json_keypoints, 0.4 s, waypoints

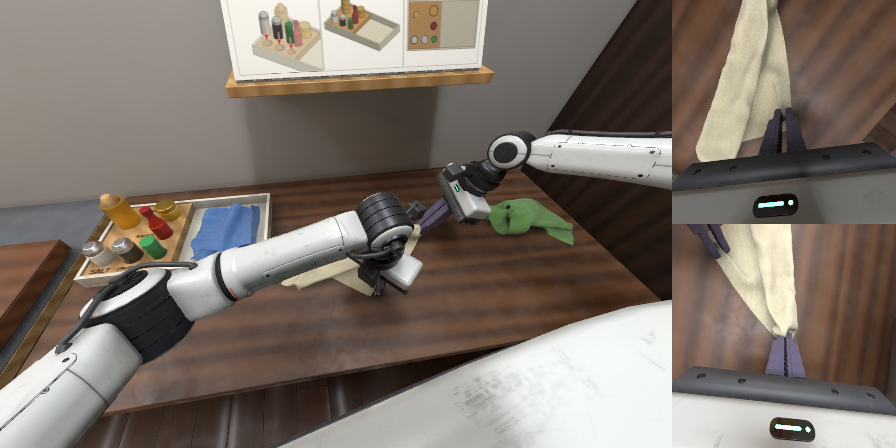R 454 -359 828, 20 31 -93, 97 -20 14, 2. L 354 -193 816, 12 -16 -98, -84 -54 -1, 8. Base. Head -19 49. Camera 144 -25 1302, 63 -21 -75, -32 -95 0
{"right": {"points": [430.2, -396.5, 939.0, 443.2, -356.5, 826.1, 464.7, -361.0, 829.1]}, "left": {"points": [338.8, -173.0, 933.2, 342.1, -200.4, 815.5, 365.4, -185.2, 816.0]}, "base": [0.0, 0.0, 0.000], "head": [-0.328, 0.850]}

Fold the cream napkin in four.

{"right": {"points": [430.4, -396.7, 938.8, 444.3, -356.8, 826.0, 463.9, -360.9, 828.8]}, "left": {"points": [338.3, -172.2, 946.6, 343.3, -198.8, 829.2, 361.7, -186.9, 829.3]}, "base": [0.1, 0.1, 0.000], "head": [-0.327, 0.850]}
